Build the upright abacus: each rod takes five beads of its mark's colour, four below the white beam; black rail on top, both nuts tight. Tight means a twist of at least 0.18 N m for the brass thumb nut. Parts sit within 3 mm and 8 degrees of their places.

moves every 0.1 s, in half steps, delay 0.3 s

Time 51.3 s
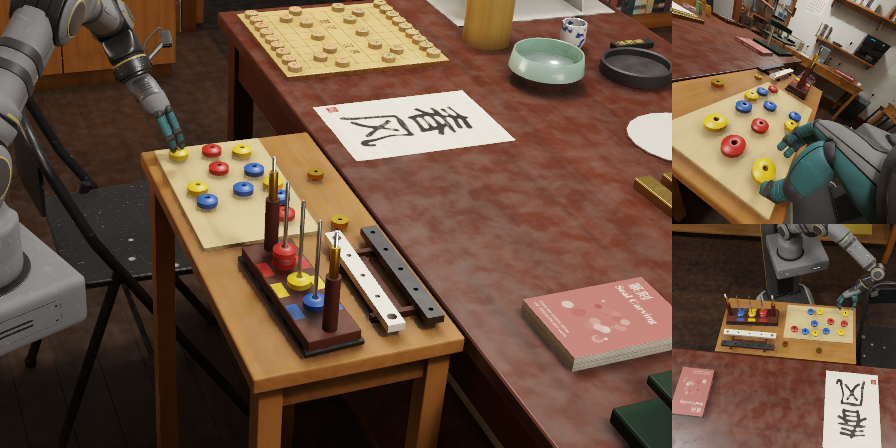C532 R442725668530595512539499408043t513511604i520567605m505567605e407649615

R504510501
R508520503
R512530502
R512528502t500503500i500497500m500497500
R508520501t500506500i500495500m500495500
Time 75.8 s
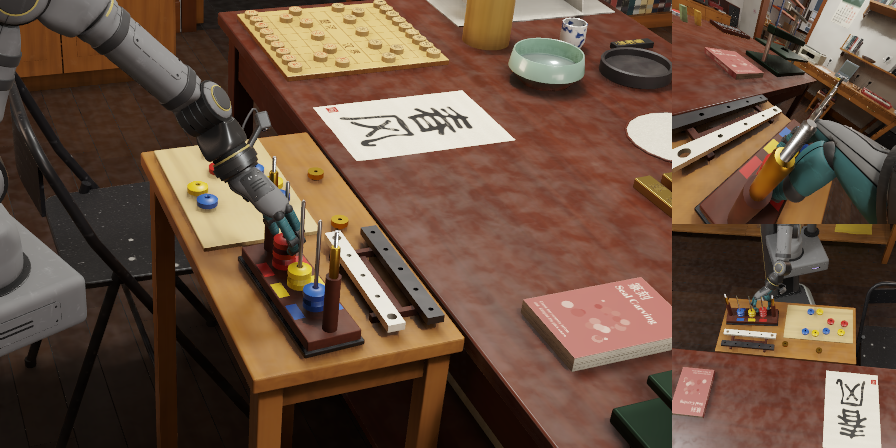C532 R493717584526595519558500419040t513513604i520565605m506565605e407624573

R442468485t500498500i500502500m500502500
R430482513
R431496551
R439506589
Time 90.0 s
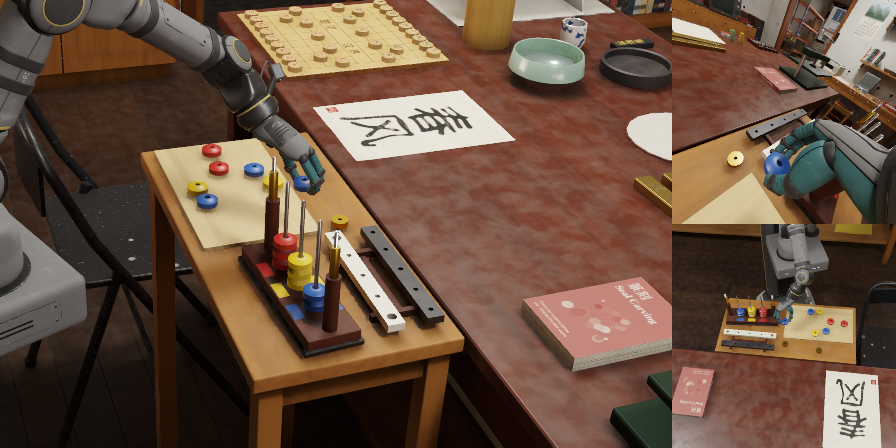C532 R500711614524595522566500425027t513520604i521559605m506560605e417629580

R517444385498538499500t500504499i500498499
R513444384500538500500t500503500m500499500
R507444384499536502500t500502500i500499500
R501446382499536502500
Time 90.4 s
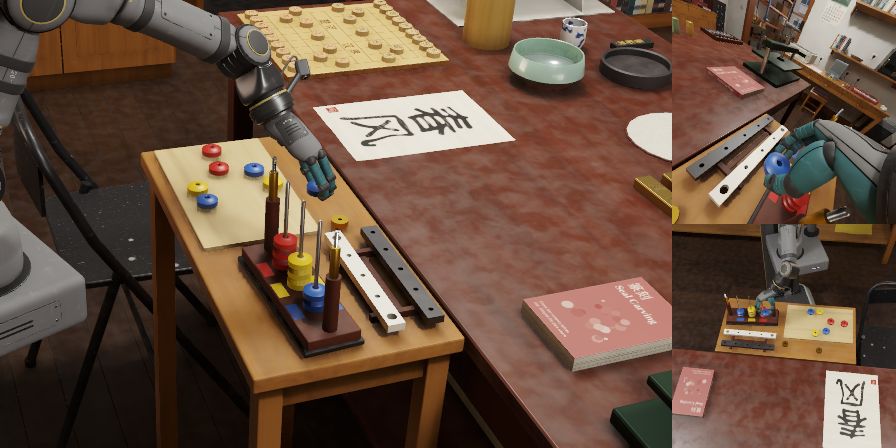C532 R505701594529594516547500412028t512520604i520560605m506561605e413626574

R497448387497528501500i499498500
R494458397498522499500i499498500
R495480425t500502500i500499500m499500500
R498504455t500501500
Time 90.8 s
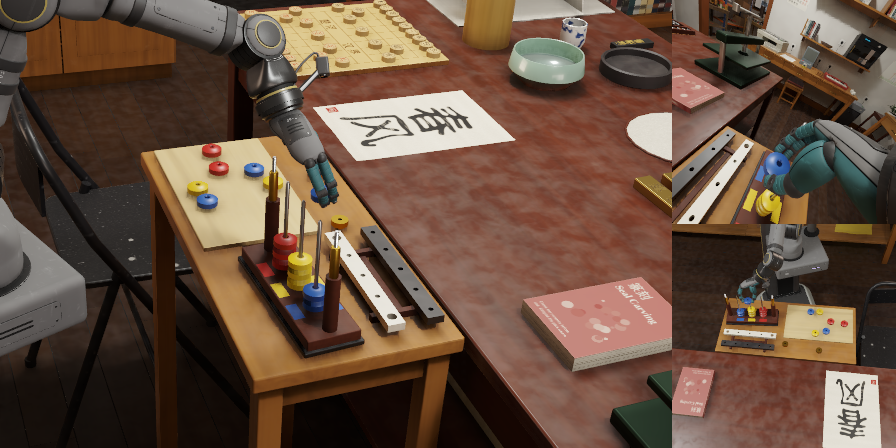C532 R505691573531595509526501404029t512519605i520560605m506561605e410625570

R500512481
hold
R501502498m501500500
Ri499500500
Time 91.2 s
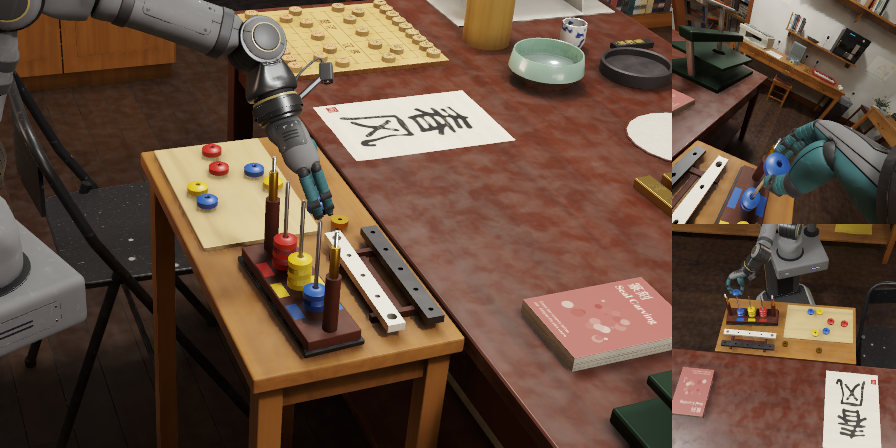C532 R505688560532595507520500402029t512519605i520560606m505561605e408624567

hold
Rt500501500
hold
hold
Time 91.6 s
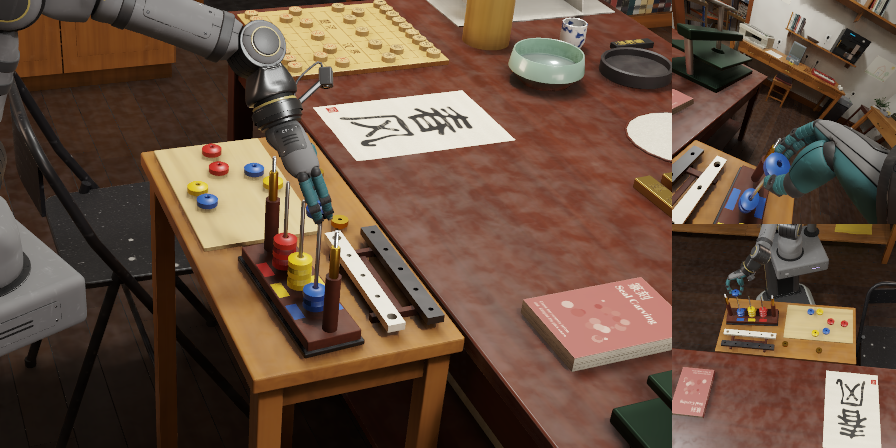C532 R504689559532595506520500402030t512519605i520560606m506561605e408624567

R501500503
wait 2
R503508503
R505516504
R505524504
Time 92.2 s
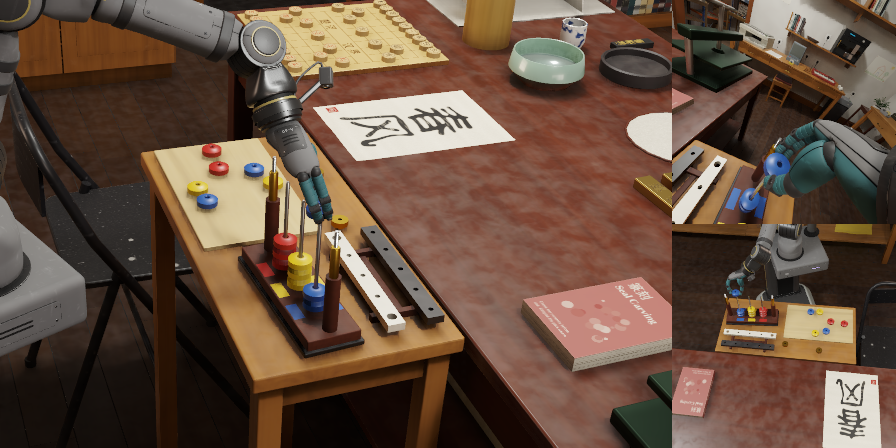C532 R505689560532595506520500402030t512519605i520560606m506561605e408624567

R503528503
R500540500
R500552500
R500568500
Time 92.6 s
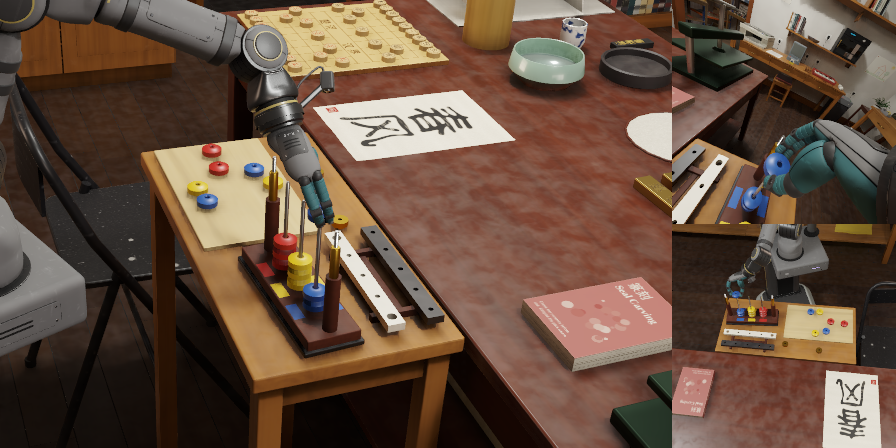C532 R505691560532595506520500402030t512519605i520560606m506561605e409624568

R499578502
R500582500
R500580500
R500566500
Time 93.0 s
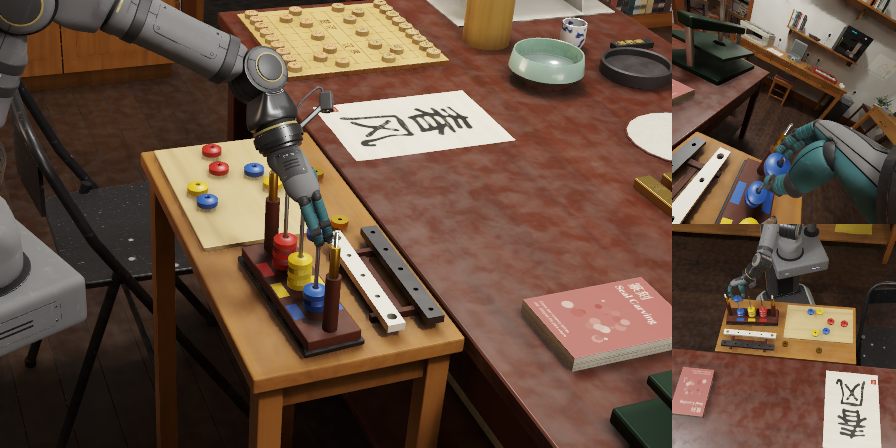C532 R505700560532595506520500402030t512519605i520560606m506562605e412625568

R500550500
R500526500t500500499
Rt500499500i500501500m500501500
Rt500498500i500502500m500502500
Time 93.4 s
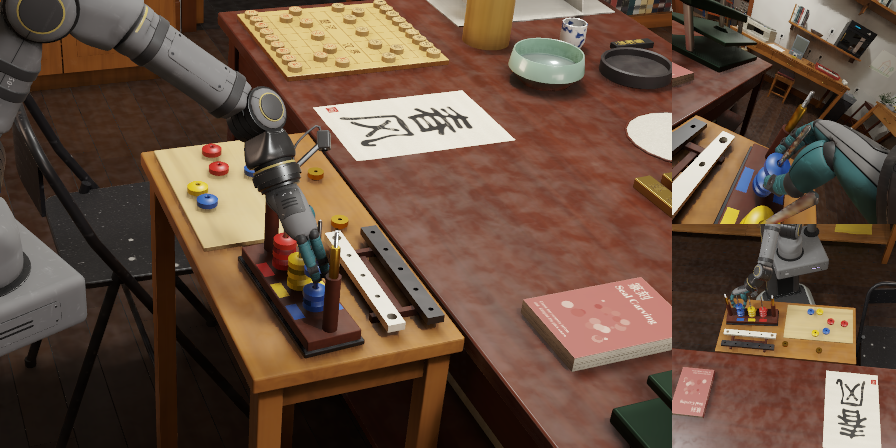C532 R505714560532595506520500402030t512519605i520561606m506562605e418628570

Rt500498500i500503500m500503500
R502500501t500496500i500503500m500503500
Rt500495500i500504500m500503500
Rm500501500
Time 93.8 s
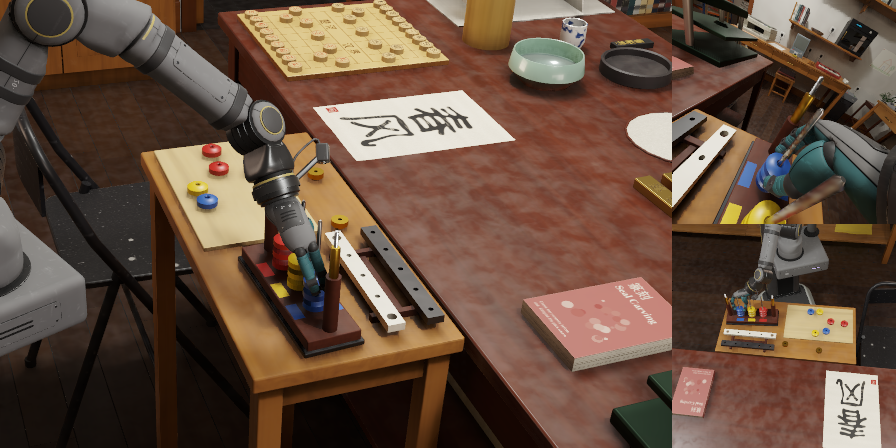C532 R505717560532595506520500402032t512518605i520561606m506562605e419629570

Rt501498500i500501500
hold
hold
hold
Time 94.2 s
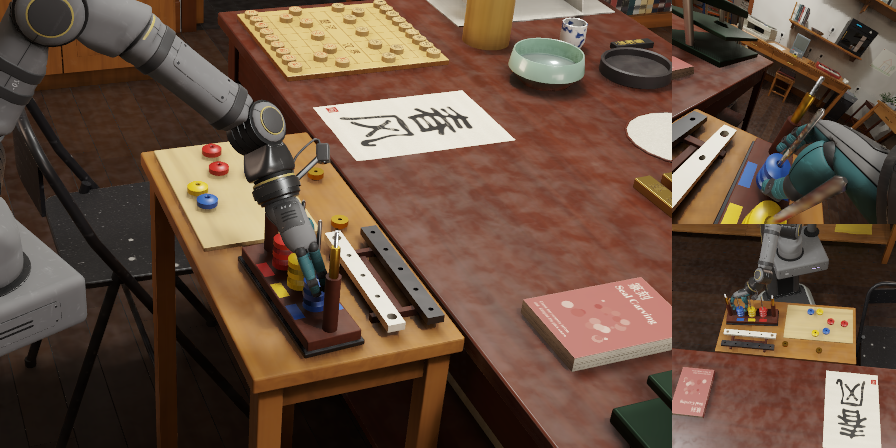C532 R505717560532595506520500402040t512513605i520566606m506566605e420629570

R482494492
R463488486t500498500i500502500m499502500
R442484485
R435484500m500502500
R434492535500498500500
R436498574499494502500
